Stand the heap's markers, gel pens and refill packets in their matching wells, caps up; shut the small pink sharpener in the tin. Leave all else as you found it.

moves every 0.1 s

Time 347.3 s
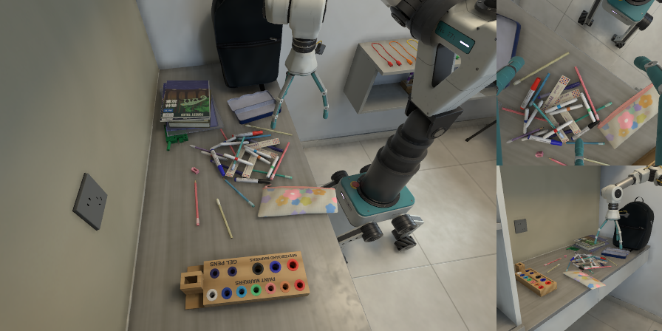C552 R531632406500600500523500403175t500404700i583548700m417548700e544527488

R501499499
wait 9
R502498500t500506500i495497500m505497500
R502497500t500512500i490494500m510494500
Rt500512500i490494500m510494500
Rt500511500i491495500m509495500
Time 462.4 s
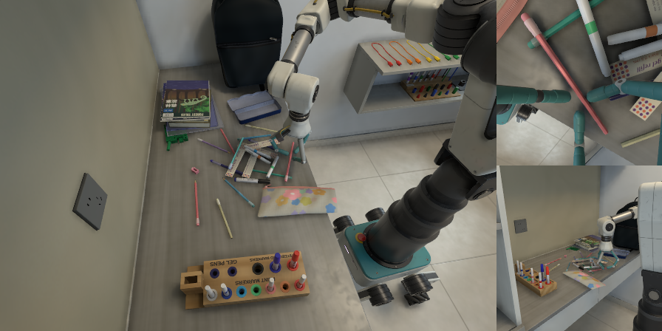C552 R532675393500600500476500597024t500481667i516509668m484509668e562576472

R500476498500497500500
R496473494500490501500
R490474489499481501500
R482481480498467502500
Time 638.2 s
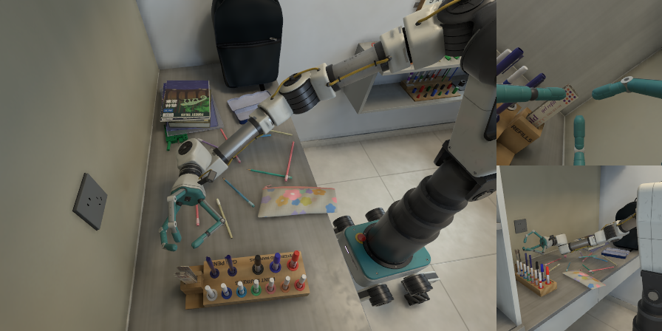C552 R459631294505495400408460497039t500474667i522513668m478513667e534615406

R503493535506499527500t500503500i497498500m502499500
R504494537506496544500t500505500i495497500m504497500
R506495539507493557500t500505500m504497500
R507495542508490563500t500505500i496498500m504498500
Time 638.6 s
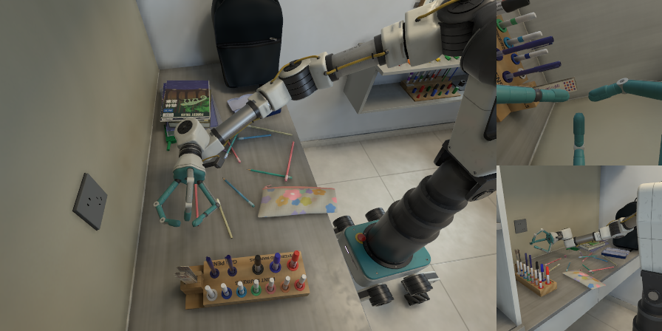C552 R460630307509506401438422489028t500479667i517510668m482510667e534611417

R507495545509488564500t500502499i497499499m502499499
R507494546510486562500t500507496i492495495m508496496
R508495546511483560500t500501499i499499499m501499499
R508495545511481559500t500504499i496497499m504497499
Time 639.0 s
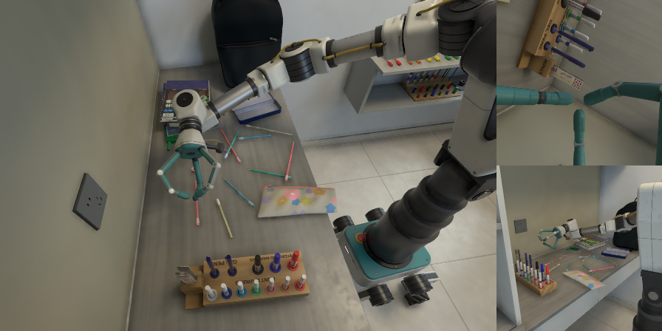C552 R463631322513527405505404473018t500484665i512507665m486508665e535604429

R508494545511478558500t500497503i504502503m497501503
R509494545512475558500i503502502m498501502
R509493545513473557500
R509494546514470556500e506469530
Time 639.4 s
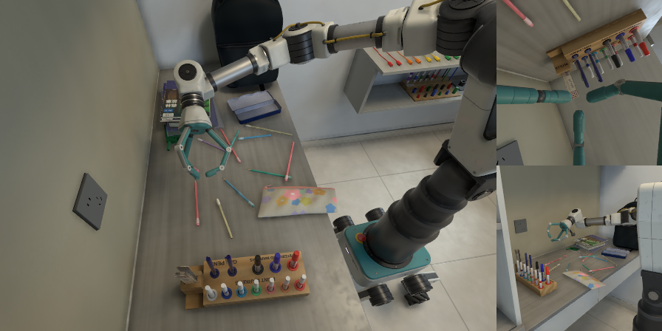C552 R465631336513547413563428471022t500482668i515509667m484508667e537595440

R509494546515468555500
R510495546517465553500
R510495545518463552500
R510495545520460550500
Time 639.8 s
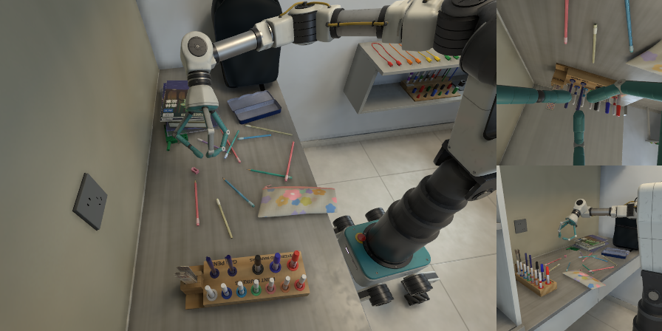C552 R468631352507569428598483494023t500482668i515509667m484509667e540585450

R510498545522458548500
R511504546525455544500
R511513547527452540500
R511524547529451534500
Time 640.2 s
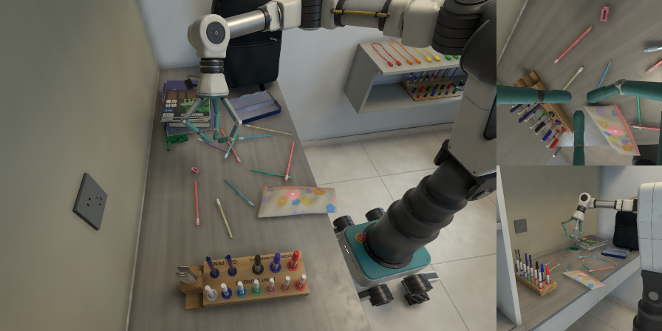C552 R471634371495589454580531551023t500482668i515509667m484509667e545578458

R510535546530450528500
R508544543529450519500
R507551539527453510500
R505554530521468502500
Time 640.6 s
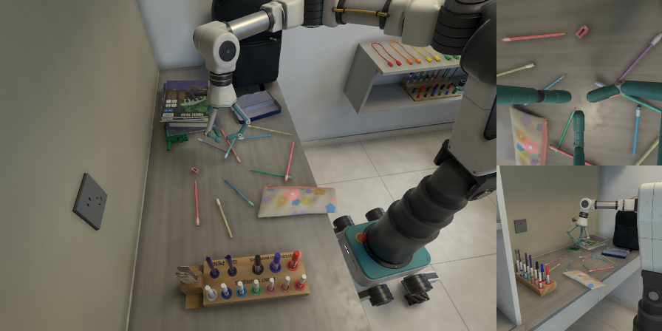C552 R473650387494598481534520592023t500482668i515509667m484509667e546577459

R503554521515484498500
R503544511508496498500e494510491
R502530505
R502516501502501500500
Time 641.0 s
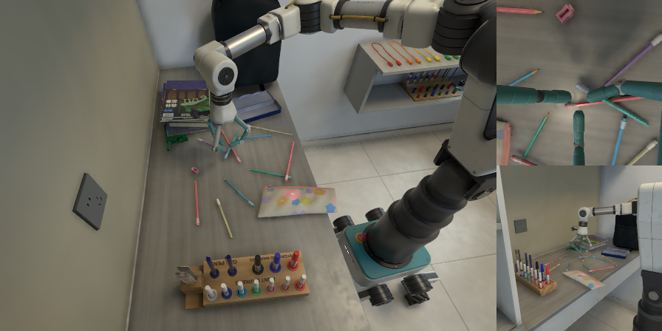C552 R474664392497600491527510596023t500482668i515509667m484509667e544580456

hold
hold
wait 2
R500501499
R499504498500501499500
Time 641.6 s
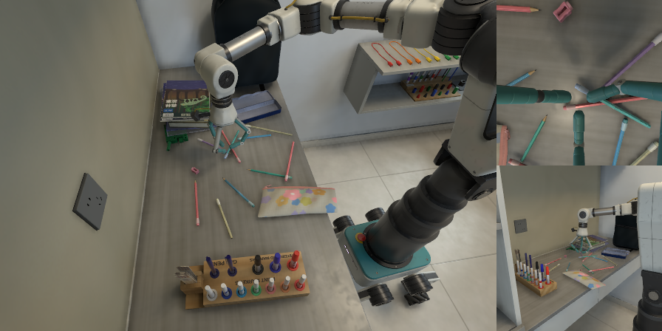C552 R474665392497600491527509596023t500482668i515509667m484509667e544580456

R498511497
R498517497
R498521497
R499521497
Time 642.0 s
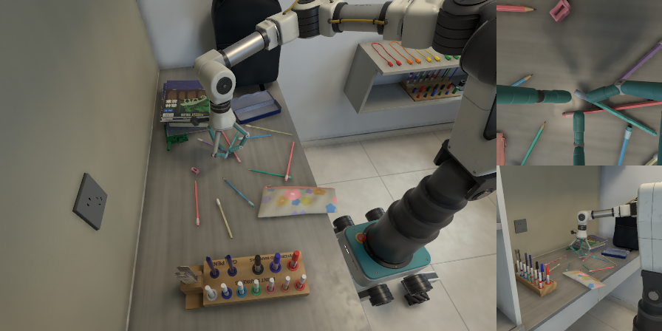C552 R473670392498600491528509596023t500482668i515509667m484509667e543582454

R500517497
R501513498
hold
hold
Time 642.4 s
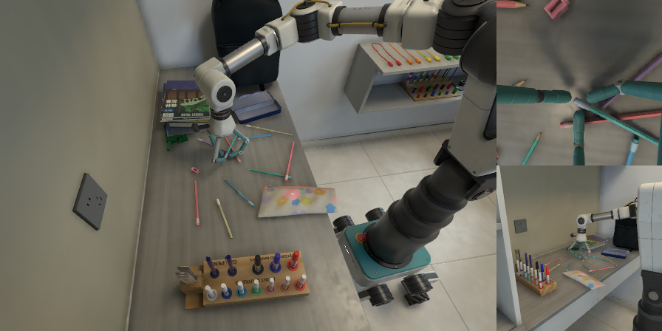C552 R473675391498600491528509596023t500482668i515509667m484509667e542585453

hold
Rt500503500i498499500m502499500
Rt500505500i496498500m504498500
Rt500505500i496498500m504498500
Rt500505500i496498500m504498500
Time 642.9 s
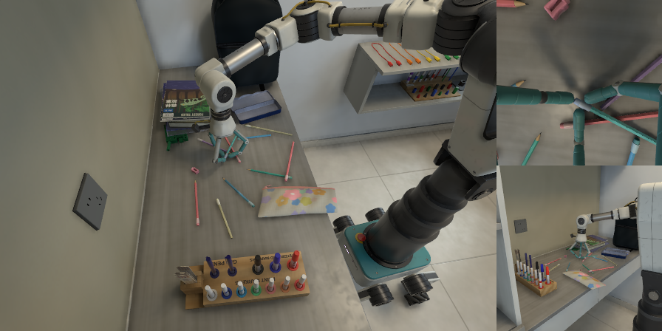C552 R473676391498600491528509596015t500487668i512507667m488507667e542585453

Rt500505500i496497500m504498500
Rt500505500i496497500m504498500
Rt500505500i496498500m504498500
Rt500502498i498499498m502499498
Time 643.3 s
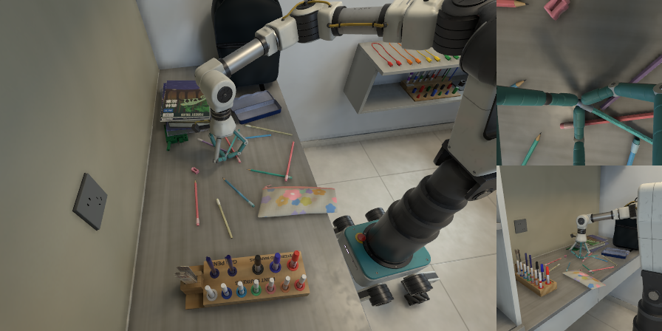C552 R473676391498600491528509596007t500491668i509505668m490505668e542585453

Rt500502498i496498497m504498497
Rt500501498
Ri496499498
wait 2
R501496499
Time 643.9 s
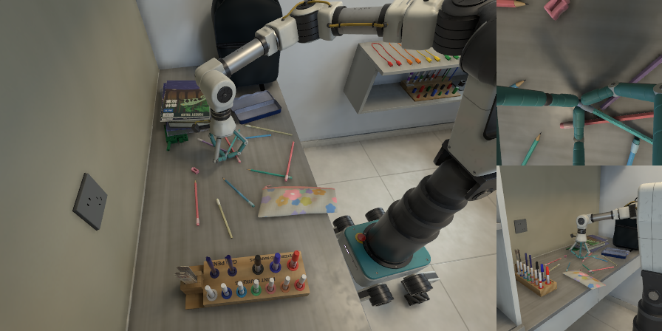C552 R473676391498600491528509596006t500492667i509504667m490505667e542585453

R501492499
R501487499i495500498
R502484498
R506485493501500500500
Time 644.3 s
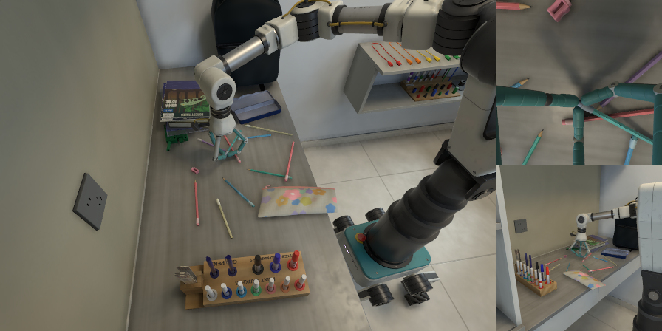C552 R473673391498600491528509596006t500493666i509505667m490505667e542584453

R511488486502500500500i496499498m505500498
R517493478504500499500
R522497472505499499500t500500501
R524498469505499498500
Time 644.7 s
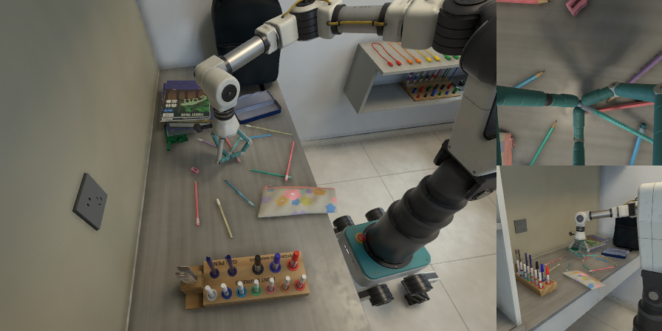C552 R476671387498600494528506596006t500493666i509505667m490505667e541583452

R524499469504498498500
R520503474504499499500
R516508479t500500499m505500497
R510515488
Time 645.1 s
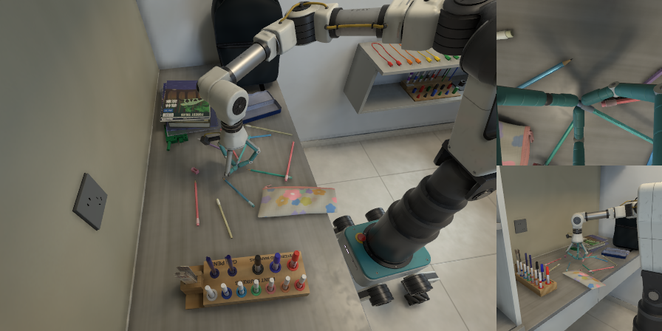C552 R484672377500600499527501596006t500492667i509505667m490505667e538584447

R506519494
R503518498t500502499i496498498m504498498
R502515500
Rt500499500i499500499m501500499
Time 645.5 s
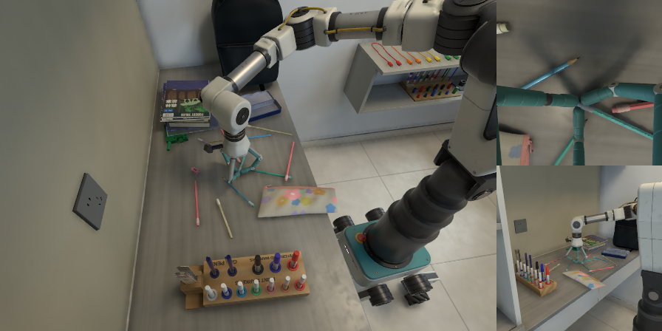C552 R485678375500600500527500596006t500493666i509504667m490505667e537587446

Rt500493501i503503500m497503500
R500500499t500490501i506505501m494504501
Ri507504501m494504501
Rt500495500i504502500
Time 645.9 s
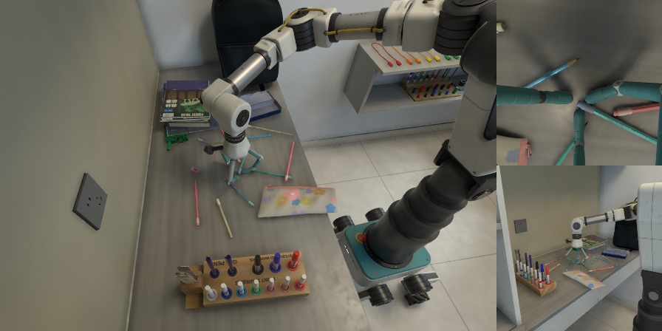C552 R485679375500600499527501596020t500484667i514509668m485508667e537587445

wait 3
Rt500499501
hold
hold
R501496499
R501492500
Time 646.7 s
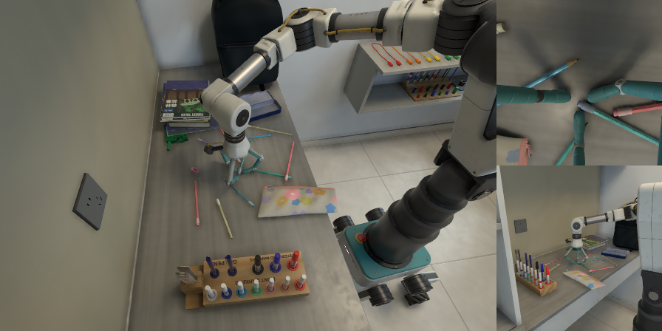C552 R485679375500600499527501596024t500481667i516509667m484509668e537587445

R501485499
R500478500500499500500t500501500
R496474500500495500500
R490474500500489500500
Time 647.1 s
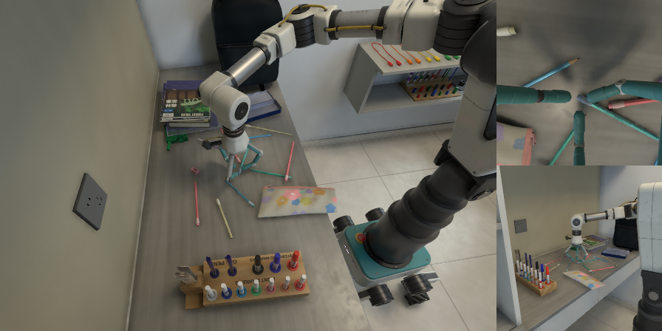C552 R484672376500600499524501597024t500482668i516509667m484509668e537585446

R478479501501478500500
R467485501501468500500t500498500i502501500m499501500
R459492502501461500500
R455496502500457500500i501501500
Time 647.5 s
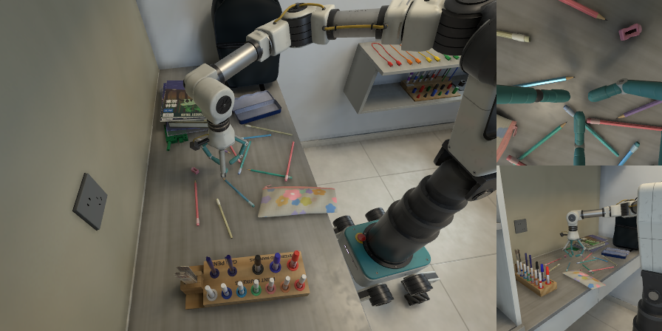C552 R473668376501600500489500599027t500480668i517510668m483510668e534583442

R454498502500456500500
R453498502500455501500
R454498502500456501500
R456498502500457501500
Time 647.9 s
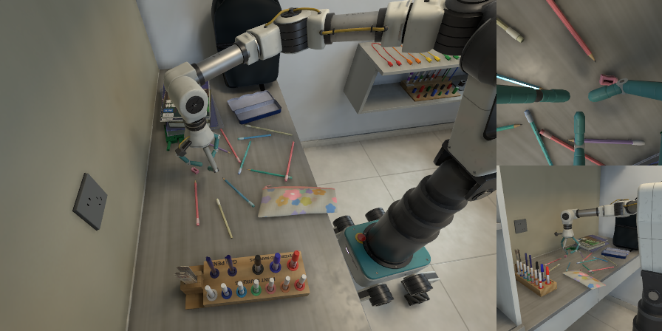C552 R458668377501600500443501582027t500480668i517510668m483510668e528582432

R464499502500464501500
R473498501500472501500
R484498501500483501500
R493498500
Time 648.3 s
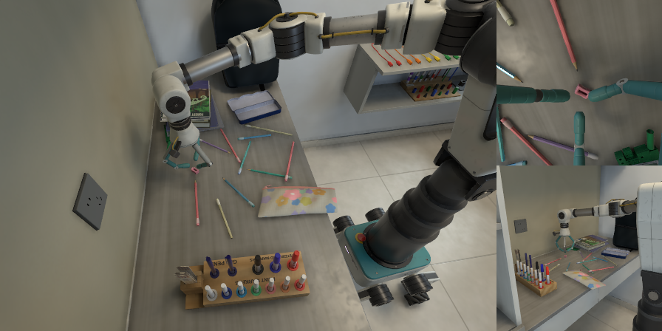C552 R448668378501600500421501561027t500480668i517510668m483510668e525581424

hold
hold
hold
R501501499
R501505500
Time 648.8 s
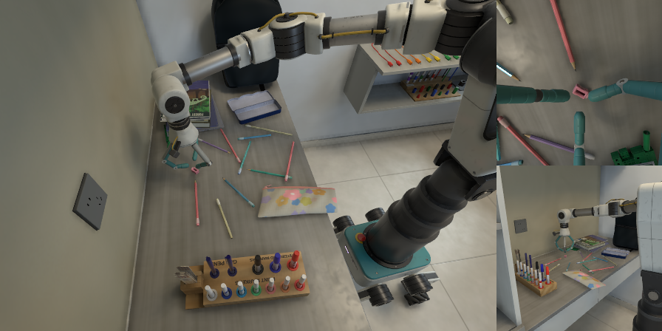C552 R448668378500600500420500560027t500480668i517510668m483510668e524581423

R501511500500499501500
R502517500
R502520499
R501520499
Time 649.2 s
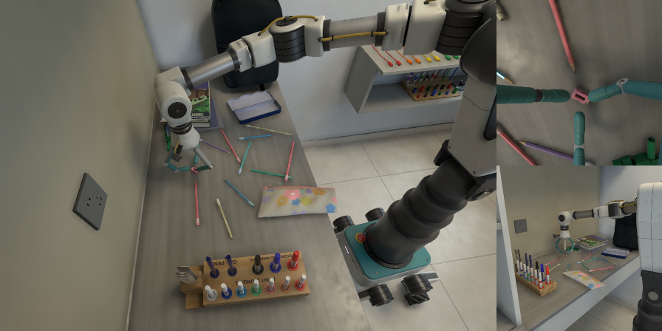C552 R448672378500600500420500559027t500480668i517510668m483510668e525584423

R501517499
R501512500
R502506500
hold
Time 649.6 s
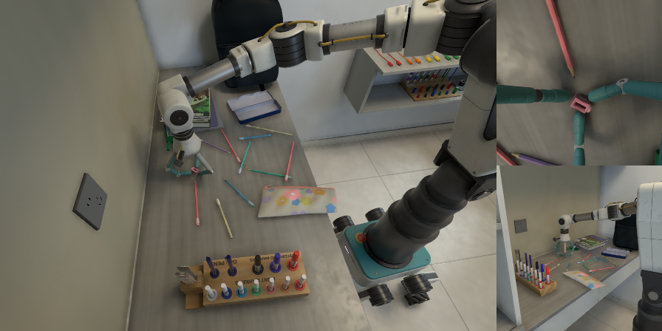C552 R448678378500600500419500559027t500480668i517510668m483510668e525586421

hold
Rt500503500i498498500m503498500
Rt500505500i496497500m504497500
Rt500505500i496497500m504497500
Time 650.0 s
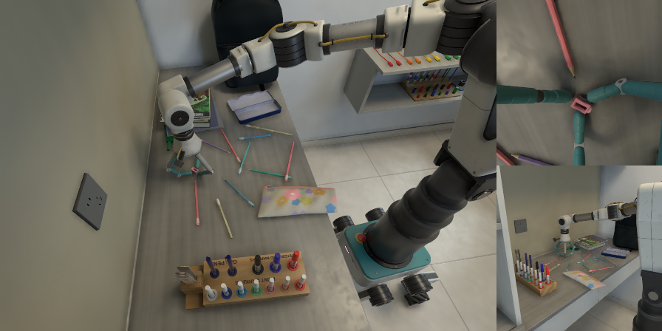C552 R448678378500600500420500559022t500483668i515508667m485509668e525586421

Rt500505500i496498500m505497500
Rt500505500i496498500m505498500
Rt500505500i495498500m505498500
Rt500501499i499500499m501499499
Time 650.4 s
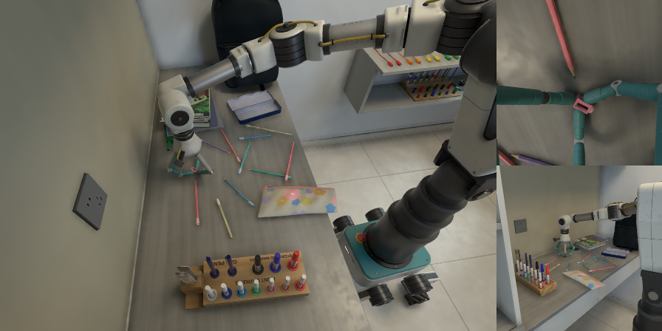C552 R448678378500600500420500559012t500488668i512506668m490506668e525586421

Rt500502498i496498497m504498497
Rm504497497
Rm504498498
hold
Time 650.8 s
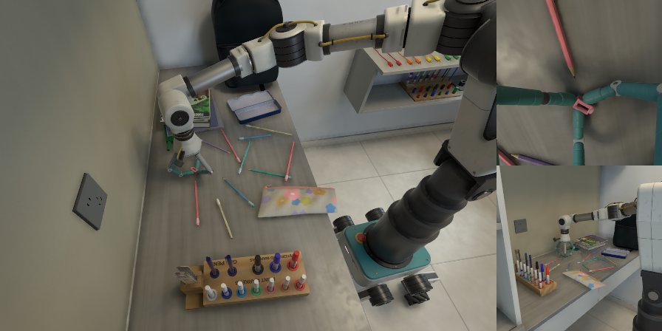C552 R448678378500600500420500559010t500489667i511506667m490505667e525586421

hold
R501494499
R501488499
R501480499
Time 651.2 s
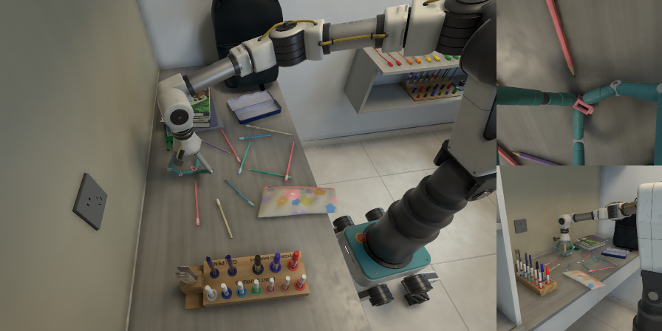C552 R448677378500600500420500559010t500489667i511506667m490505667e525586422

R502475500
R504475503500501500500
R507479508500502500500
R514486519500505500500
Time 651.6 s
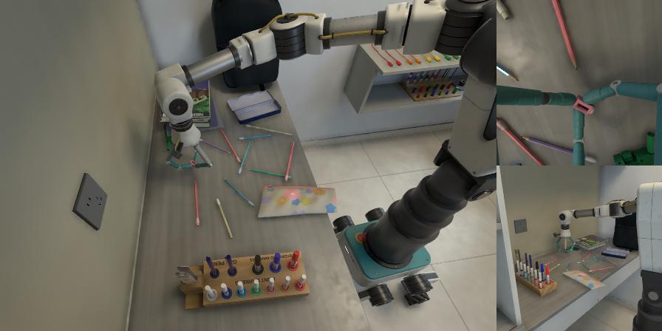C552 R449669380500600500420500560010t500489667i511506667m490505667e525582425

R522492532500507500500m504499498
R532496546500510500500i496499498
R539498557500512500500
R544498565500514499500
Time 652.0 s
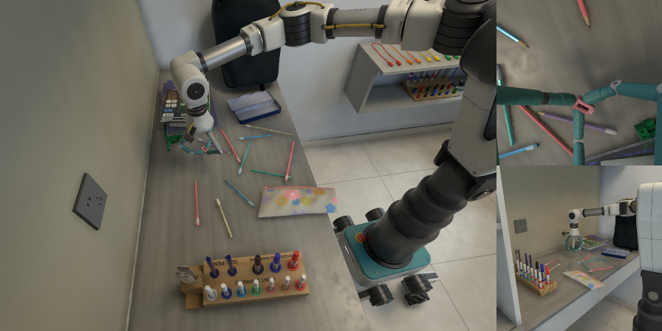C552 R459668395499600500428499569010t500489667i511506667m490505667e532581440

R546498568500515499500e543490563
R547498570500516499500
R548498570500516499500
R548498570500516499500
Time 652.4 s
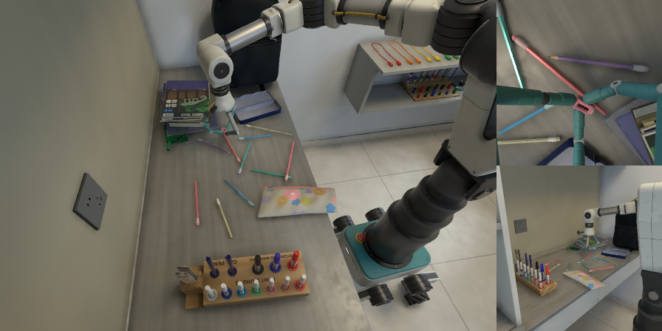C552 R474668418499600500441499581010t500489667i511506667m490505667e548578461

R547498569500515499500
R546498567500515500500m505499498
R544498564500514500500
R538498554500512500500
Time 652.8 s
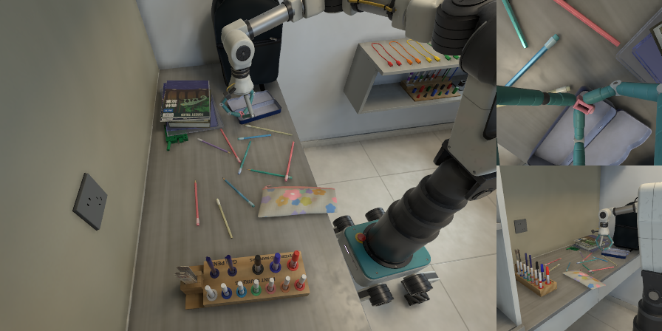C552 R489668440499600500456500590010t500489667i511506667m490506667e566572475

R529498543500509499500m504499498
R519499528500506499500
R511498516
R506498507501502500500
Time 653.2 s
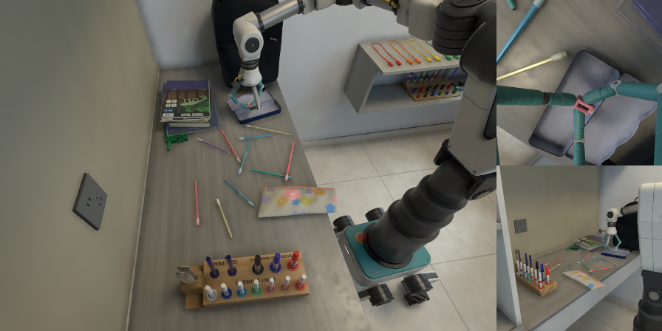C552 R496668449500600500462500592010t500489667i511506667m490506667e576569480

hold
hold
Ri495499498
hold
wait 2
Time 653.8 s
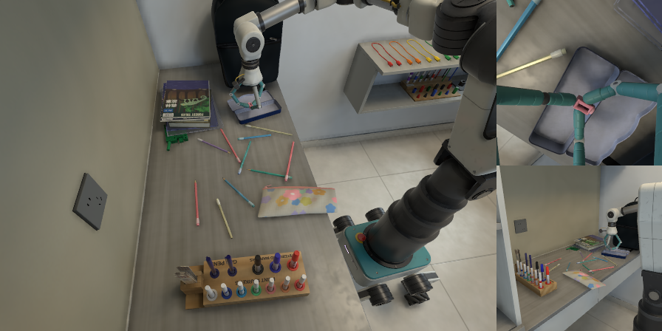C552 R496668450500600501463499593010t500489667i511506667m490506667e576569481

hold
R501499499t500501500
hold
Ri495500498
hold
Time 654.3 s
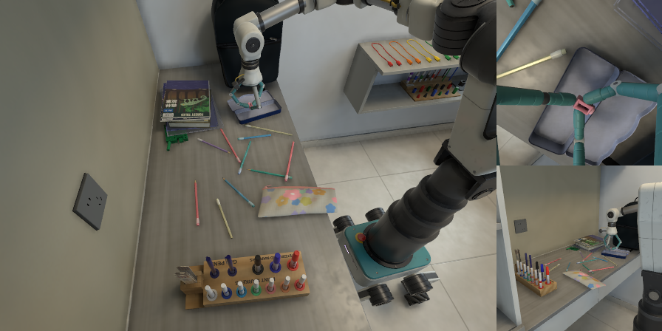C552 R496668450500600501463499593010t500489667i511506667m490506667e576569481

hold
R501500499i496499498
R501503500
R501509500499499500500
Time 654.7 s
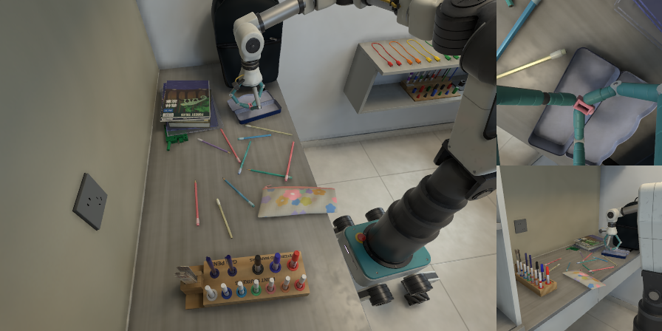C552 R496669450500600501463499593010t500489667i511506667m490506667e576569481

R501514501
R501517500
R501517500
R501513499
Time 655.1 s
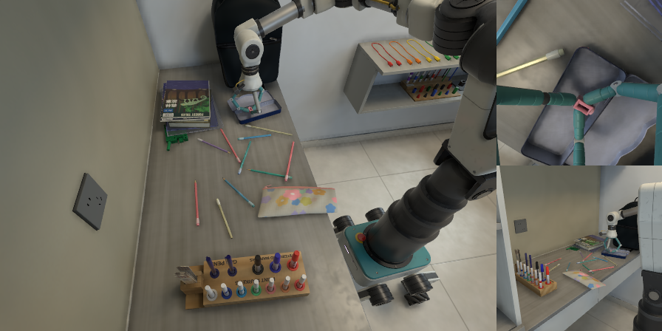C552 R496675450500600500462500592010t500489667i511506667m490506667e575570480

R501509499i497499498m504499498
R500504499t500501500i499500500m501500500
Rt500499500i501500500m499500500
Rt500498500i501501500m499501500
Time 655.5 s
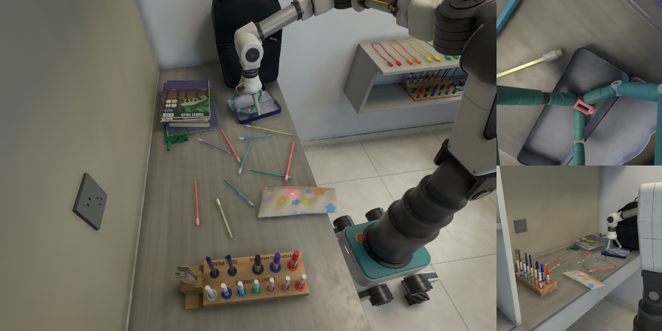C552 R496677450500600500462500592011t500489667i512507667m489506668e574571480

Rt500497500i502501500m498501500
Rt500497500i502502500m498501500
Rt500497500i503502500m497502500
Ri501501500
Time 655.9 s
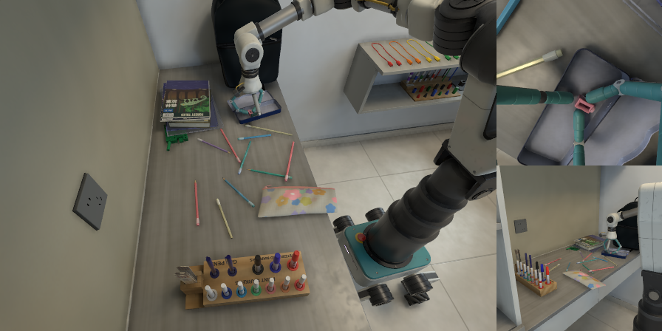C552 R496677450500600500462500592019t500485667i515509667m486508668e574571480

hold
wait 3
R502493499
R502485499
R502471499500499501500t500499500
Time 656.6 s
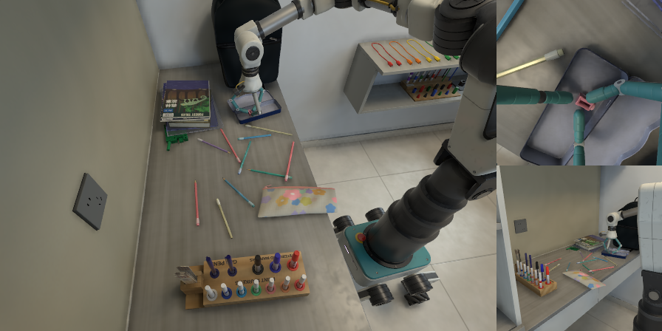C552 R496674450500600500462500592020t500484667i515509667m485508668e575571480

R503458500500498501500
R507450504498491503500
R512449509496484504500
R516457512495478506500
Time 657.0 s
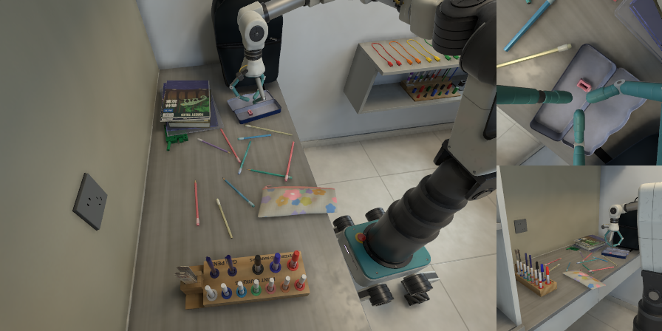C552 R498659452496600497452501588021t500483667i514509667m485508668e581566483

R518469513494476507500
R516482511495479507500
R512491509496483506500
hold
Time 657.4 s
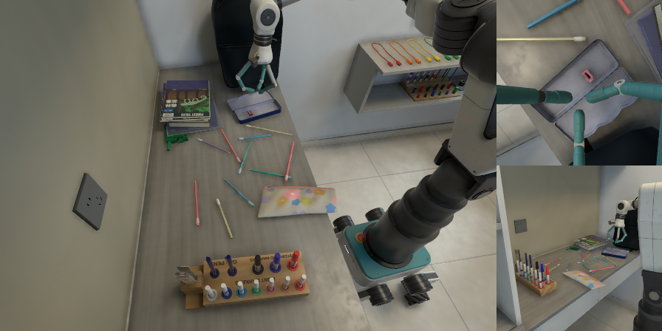C552 R502654455490599491434501575021t500483667i514509667m485508668e592560486

R504498502
hold
hold
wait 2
Rt500495504i504502504m496502504
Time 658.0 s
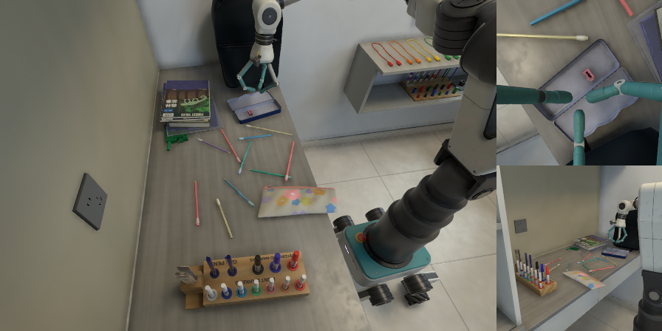C552 R503653455489599490431500573021t500483667i514509667m485508668e594559486

Rt500471518i523513518m477514517
Rt500433523i557533523m443533523
Rt500411510i575543511m425543511
Rt500429495i564537495m436536495
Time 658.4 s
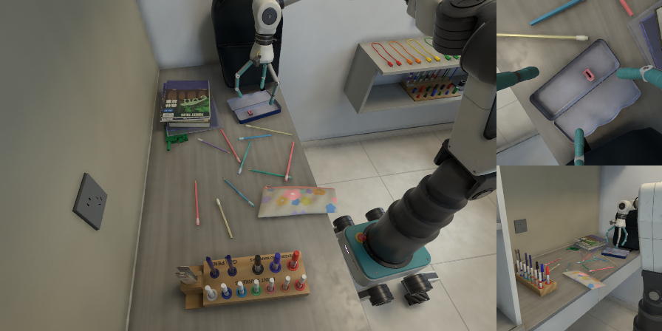C552 R503653455490599490431500573156t500412692i572542692m428542692e594559486

Ri536521490m464521490
Rt500489496
Rt500497499
hold
R501499500t500507503i494497503m506496503
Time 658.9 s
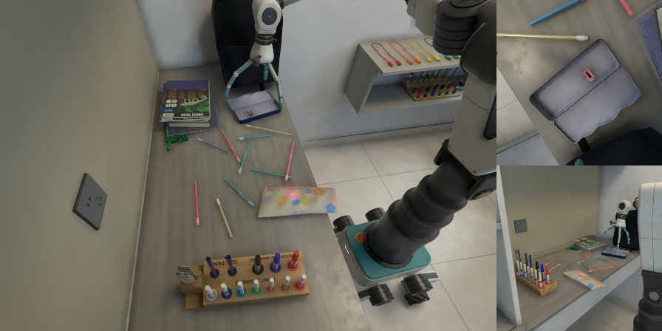C552 R502653455489599490431500573175t500375683i607562682m392563682e594559486

R500499501t500513507i490494507m511494507
R499499504t500512507i490494507m510494507
R498498507t500510506i492495507m509495507
R497498511t500506504i491494507m509494507
